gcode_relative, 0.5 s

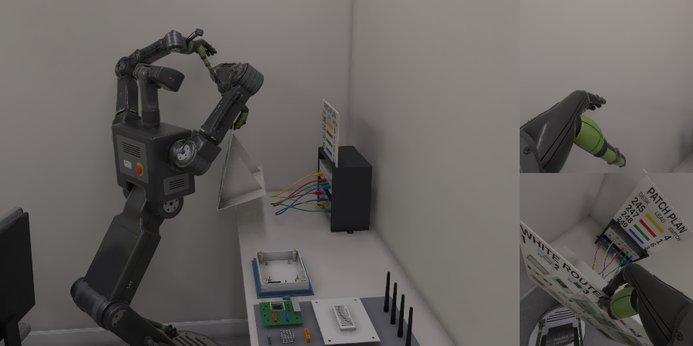R 382 -27 401, -22 14 -96, 80 -53 -26, 0, tips 16 36 124, 20 49 125, 8 47 123, -11 45 119, -28 48 109. L 435 167 646, 65 -10 -75, -65 -59 -48, 96, tips 15 12 123, 21 -106 124, 4 -107 126, -13 -107 122, -28 -104 102. Base. Camera -969 -1633 905, 64 70 -32, 73 -68 -2

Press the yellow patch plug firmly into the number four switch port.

T1 G91 G1 X12.8 Y15.6 Z-74.5 A0.1 B-0.2 C-1.1 S0.0
T1 M100 (thumb) 0.6 0.5 -1.5
T1 M100 (ring) -0.3 0.8 0.9
T2 G91 G1 X0.2 Y0.4 Z-0.1
